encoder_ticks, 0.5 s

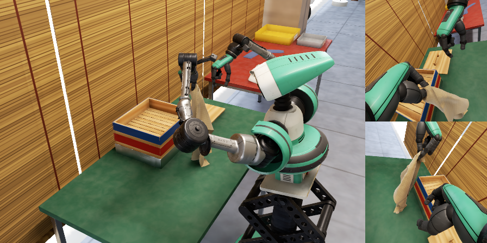R joints 112 64 -62 117 116 -81 19, 391 -128 378, -13 18 -98, 70 72 4, 23, tips 15 20 124, 15 73 126, 7 44 74, -10 41 66, -22 39 59. L joints 129 47 -80 102 119 -72 15, 435 40 416, -9 -17 -98, -62 78 -8, 0, tips 6 -48 121, 19 -43 123, 6 -45 62, -10 -43 56, -22 -42 51. Torso joints 213. Base. Camera -245 1289 1095, 44 -74 -51, -86 -51 -1
3328,2782,1342,3375,3369,1130,2267,23,15,20,124,15,73,126,7,44,74,-10,41,66,-22,39,59,3514,2578,1140,3205,3399,1224,2219,0,6,-48,121,19,-43,123,6,-45,62,-10,-43,56,-22,-42,51,213,0,0,2048

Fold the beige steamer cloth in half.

3305,2812,1313,3427,3279,1215,2486,23,15,20,124,15,73,126,6,43,74,-10,41,65,-21,39,59,3662,2549,1094,3230,3260,1187,2482,1,17,-65,114,21,-27,114,6,-44,63,-11,-43,56,-21,-41,52,213,0,0,2048
